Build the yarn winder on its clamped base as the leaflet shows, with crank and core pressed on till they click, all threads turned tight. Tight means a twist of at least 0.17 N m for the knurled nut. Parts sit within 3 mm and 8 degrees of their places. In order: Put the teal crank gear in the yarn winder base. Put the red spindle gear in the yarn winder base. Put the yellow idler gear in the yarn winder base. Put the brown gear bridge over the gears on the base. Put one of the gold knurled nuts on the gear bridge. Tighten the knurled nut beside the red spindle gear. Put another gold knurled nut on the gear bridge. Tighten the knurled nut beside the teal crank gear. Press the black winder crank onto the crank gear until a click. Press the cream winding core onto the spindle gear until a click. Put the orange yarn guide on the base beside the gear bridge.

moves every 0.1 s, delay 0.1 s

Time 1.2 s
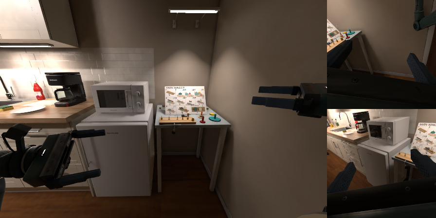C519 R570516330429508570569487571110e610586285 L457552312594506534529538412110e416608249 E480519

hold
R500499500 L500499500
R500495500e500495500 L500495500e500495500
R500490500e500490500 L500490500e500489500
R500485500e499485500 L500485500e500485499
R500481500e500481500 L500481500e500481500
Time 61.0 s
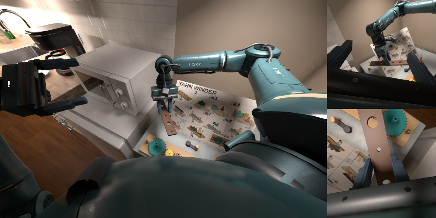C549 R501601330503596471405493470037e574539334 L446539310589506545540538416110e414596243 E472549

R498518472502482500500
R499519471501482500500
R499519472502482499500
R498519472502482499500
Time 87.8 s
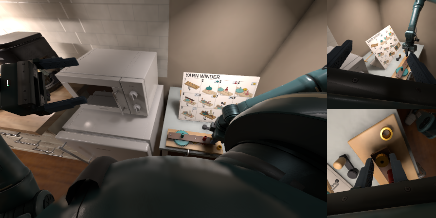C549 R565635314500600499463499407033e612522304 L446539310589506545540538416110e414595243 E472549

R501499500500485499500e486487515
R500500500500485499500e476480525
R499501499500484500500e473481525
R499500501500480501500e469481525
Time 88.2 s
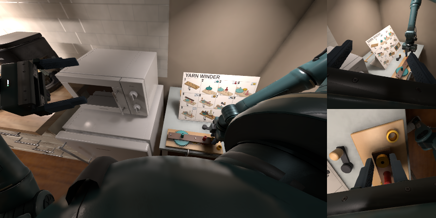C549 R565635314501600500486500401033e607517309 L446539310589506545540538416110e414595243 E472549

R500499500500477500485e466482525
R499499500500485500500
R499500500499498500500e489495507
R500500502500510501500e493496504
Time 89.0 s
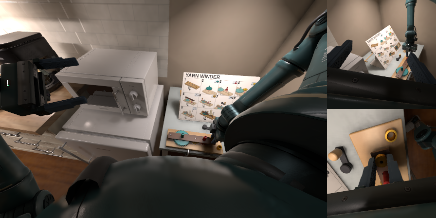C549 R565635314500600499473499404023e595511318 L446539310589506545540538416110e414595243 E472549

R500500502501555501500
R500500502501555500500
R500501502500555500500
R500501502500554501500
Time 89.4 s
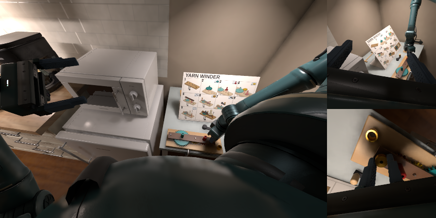C549 R565635314500600499412500452023e607517309 L446539310589506545540538416110e414595243 E472549

R500501502501555501500
R500501502501555501500
R500501502501555501500
R500501502500554500500
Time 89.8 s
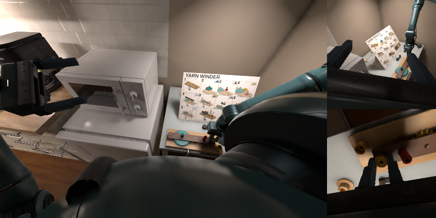C549 R565635314500600500405500530023e612521304 L446539310589506545540538416110e414595243 E472549

R500501502500554500500
R500501502501555501500
R499501502501555501500
R499501502501555501500
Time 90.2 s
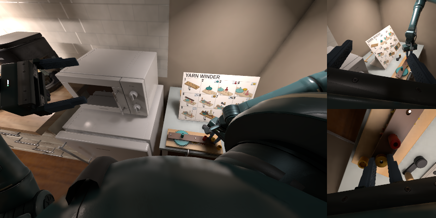C549 R565635314500600500455500589023e614523302 L446539310589506545540538416110e414595243 E472549

R499501502501554501500
R499501502501555500500
R499501502501554500500
R500501502501554501500
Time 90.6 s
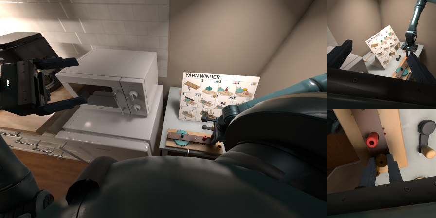C549 R565635314500600500533500594023e615525301 L446539310589506545540538416110e414595244 E472549

R500501502501554501500
R500501502501555500500
R500501502501555500500
R500501502501555500500
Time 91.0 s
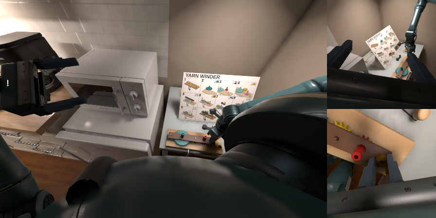C549 R565635314500600500591500542023e616526300 L446539310589506545540538416110e414595244 E472549

R500501502501554500500
R500501502501554500500
R500501502501555500500
R500501502501555500500
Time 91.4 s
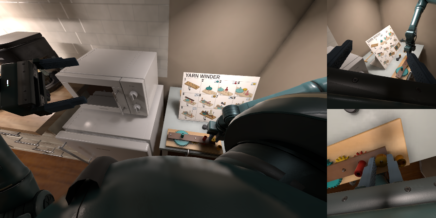C549 R565635314501600500594499465023e616527299 L446539310589506545540538416110e414595243 E472549

R500501502501555501500
R500501502501555501500
R500501502500553500500
R500501502500544500500
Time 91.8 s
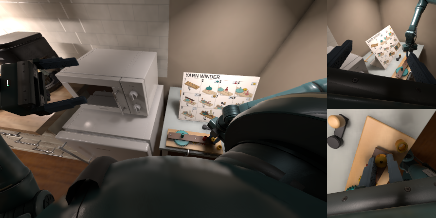C549 R565635314500600499540499408023e617527298 L446539310589506545540538416110e414595243 E472549

R500501502501533500500
R500501502501519500500
hold
hold
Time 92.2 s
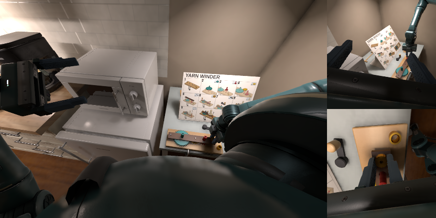C549 R565635314500600499501499400023e617528298 L446539310589506545540538416110e414595244 E472549

R500500500500500500500
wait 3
R500501501500490500511
R500501502500477500500
R500501501500464500500
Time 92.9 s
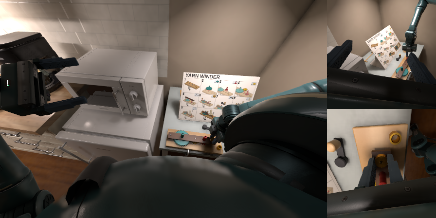C549 R565635314501600499507499400028e617528298 L446539310589506545540538416110e414595243 E472549

R500500500500454500500
R500500500500450500500
R499500500500448500500
R500500500500448499500
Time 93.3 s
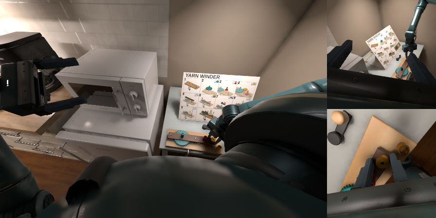C549 R565635314500600500564500423034e616528298 L446539310589506545540538416110e414595243 E472549

R500500500500448499500
R500500500500448500500
R500500500500448500500
R500500500500449499500
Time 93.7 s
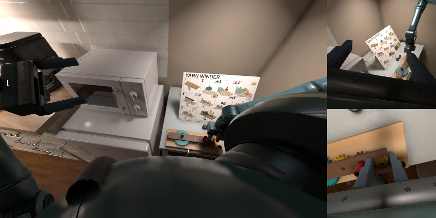C549 R565635314500600500600500491034e616527299 L446539310589506545540538416110e414595243 E472549

R500500500500449499500
R500501500500448500500
R500500500500448500500
R500500500500448499500
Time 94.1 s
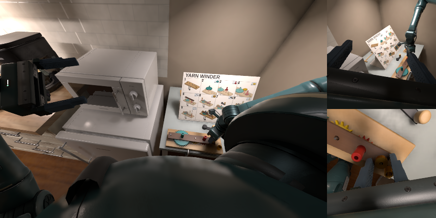C549 R565635314500600501578499563034e616526299 L446539310589506545540538416110e414595243 E472549

R499500500500449499500
R500500500499448499500
R500500500499448500500
R500500500500448500500
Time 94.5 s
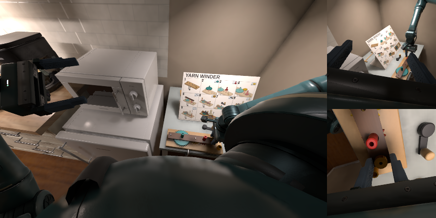C549 R565635314500600501511499599034e615526300 L446539310589506545540538416110e414595243 E472549

R500500500500448500500
R500500500500449499500
R500500500500449499500
R500500500500448499500
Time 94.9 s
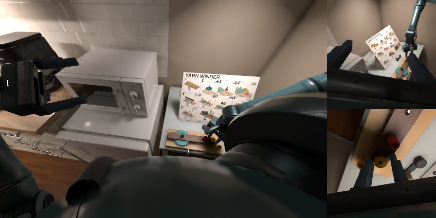C549 R565635314500600501438499579034e614525301 L446539310589506545540538416110e414595243 E472549

R500500500499448500500
R500500500499448500500
R500501500500448499500
R500501500500448499500
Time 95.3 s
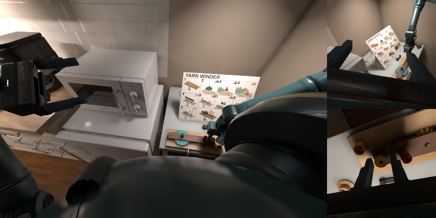C549 R565635314499600499401499513034e613523303 L446539310589506545540538416110e414595243 E472549

R500500500500448500500e494493507
R500500500500448500500
R500500500500448499500
R500500500500448499500
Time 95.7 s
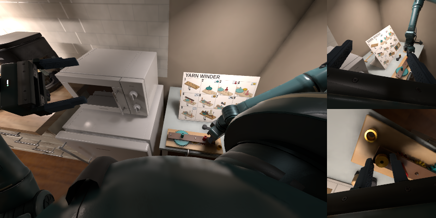C549 R565635314500600500420500440034e611521305 L446539310589506545540538416110e414595243 E472549

R501499501500448499500e478482521
R501499501500448500500e457471536
R499500500499450500500e444471542
R498500499499460500500e451481532
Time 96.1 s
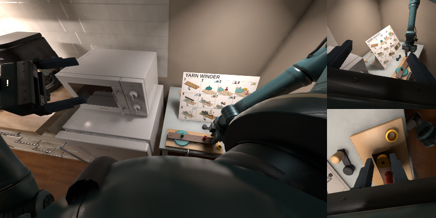C549 R565635315500600500486500401034e600514314 L446539310589506545540538416110e413595243 E472549

R499500499499472500485
R501500500500486500500
R501500500500499500500
R501500502501511500500
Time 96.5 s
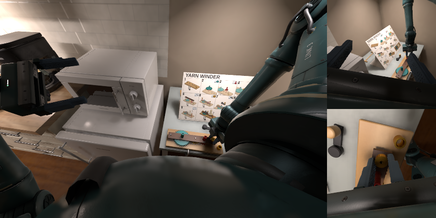C549 R565636314500600499530499405025e586509323 L446539310589506545540538416110e414595244 E472549

R501500502501522500500e511502494
R501500502501535500493
R501500502501547500504
R501500502501552500500
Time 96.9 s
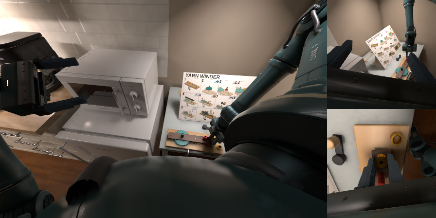C549 R565636314500600499501499400024e591510321 L446539310589506545540538416110e414595243 E472549

R501500502501553500500
R501500502500554500500
R500501502500554501500
R500501501501553500500e518514484
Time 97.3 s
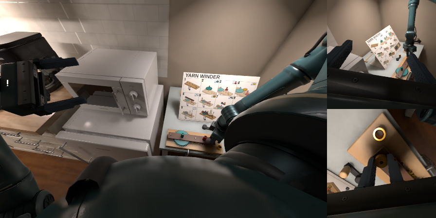C549 R565635314500600499431499427024e603516312 L446539310589506545540538416110e414595243 E472549

R500501501501553500504
R500501501500553501500
R500501501500553501500
R500501501501553501500
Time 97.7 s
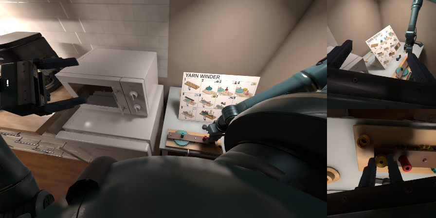C549 R565635314500600499400500496023e610520306 L446539310589506545540538416110e414595243 E472549

R500501501501553501500
R499501501500553501500
R499501501500553501500
R499501501501552501500
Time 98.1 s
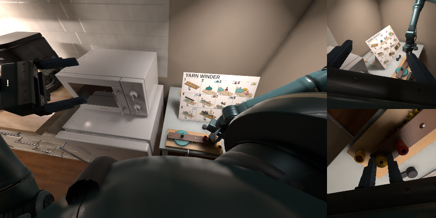C549 R565635314500600500427500568023e613523303 L446539310589506545540538416110e414595243 E472549

R499501501501552501500
R499501502501552501500
R499501502501553501500
R499501502501553501500
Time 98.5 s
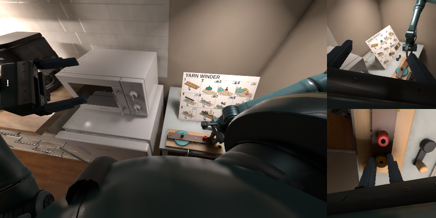C549 R565635314500600500495500600023e614525301 L446539310589506545540538416110e414595243 E472549

R499501502501552501500
R499501502501552501500
R499501502501552500500
R499502503501553500500
